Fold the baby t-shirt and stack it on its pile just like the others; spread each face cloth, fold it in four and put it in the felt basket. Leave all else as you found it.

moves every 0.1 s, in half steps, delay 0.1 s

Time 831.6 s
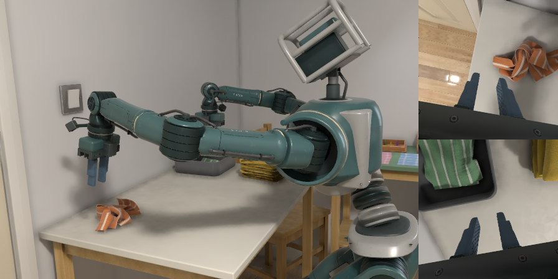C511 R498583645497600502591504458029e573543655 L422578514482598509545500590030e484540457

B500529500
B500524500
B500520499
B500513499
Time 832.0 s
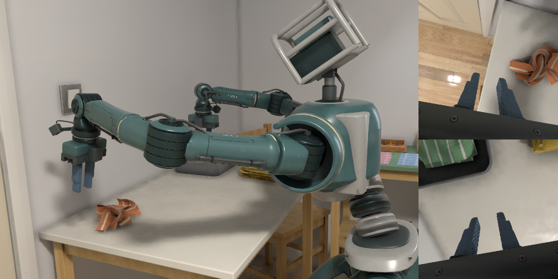C511 R492583633497600502591504458029e567543644 L416578502482598509545500589030e478540445

B500506500
hold
hold
hold
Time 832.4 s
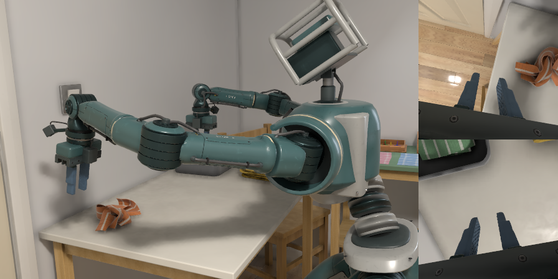C511 R491583630497600502591504458029e566543641 L414578500482598509545500589030e477540442

hold
R495498494501492502500 L505502506504492502500
R488498486503482503500 L512504514508484504500
R485496482502478506500 L514504517511482504500
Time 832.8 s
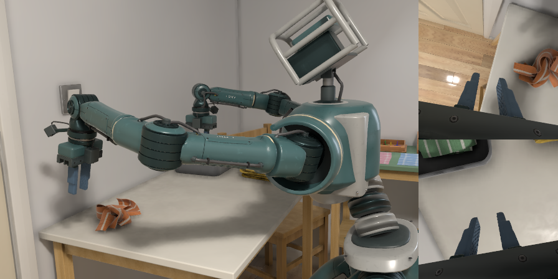C511 R490583630496600502592505462029e566543641 L415578501480598510541499591030e477540442

R485496482504478507500 L514504520514482504500
R485498482505476506500 L514504520514480504500
R482498481505474506503 L514506520512478505500
R482498481502474506500 L515508521512476505500
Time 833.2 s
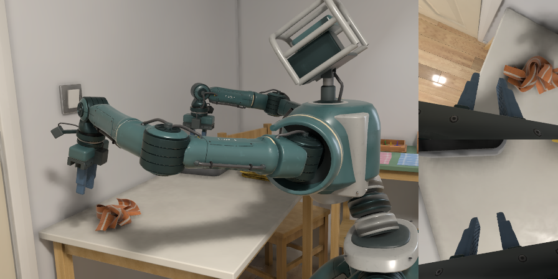C511 R486582626491599504597510479029e564543640 L418579505476596516528491596030e478541438

R482498479502472506500 L517508523514476504500
R481498477504472507500 L518508524515476506500
R479500478504472507500 L515508524515476506500
R479500478505472506500 L515510524515476506500
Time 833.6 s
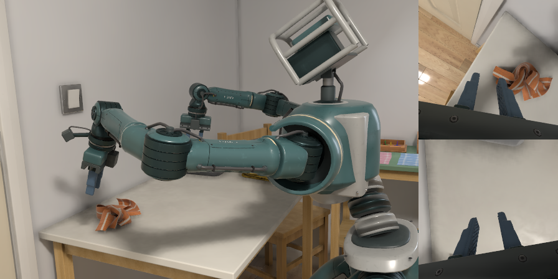C511 R482582621484599504599516502032e562543639 L422581510468592522508480598030e479543435

R478500477505470506500 L515510527515474506500
R477500475504470507500 L515510527517474504500
R477500475505470509503 L516512528518474506500
R477500475508468509500 L516512528518476506500
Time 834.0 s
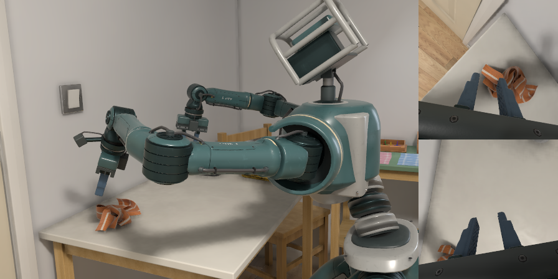C511 R477582616479598503596520522032e560544637 L425583515461589525493470595030e480544434

R474500475508466509500 L516512528519478504500
R472502474509466511500 L516514531523480502500
R471504472512466511500 L516516534523480502500
R474504472512468511500 L516516534523480502500e498506501
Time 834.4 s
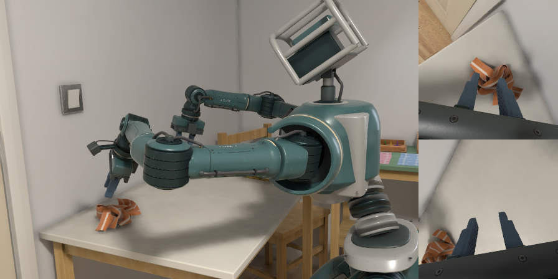C511 R471582610470595504583524550035e556544635 L429586522454583532477454585030e480547433

R472506474512468511500 L517518535523482502500
R471508472512466511503 L516516534523482502500
R471508472512466511500 L516518534524482501500
R471510472511468509500 L514520532525482502500
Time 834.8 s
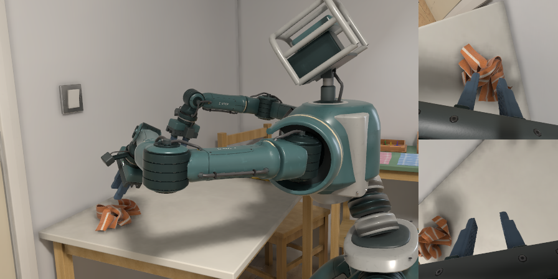C511 R465583604462593504569525568038e554545634 L433590529449577538467442574030e479549434

R471510472512468511500 L515520530524482503500
R472510474512466511500 L513520528523482502500
R477508475511468509500 L512518524521482500500
R476508478511470509503 L510518521520484502500
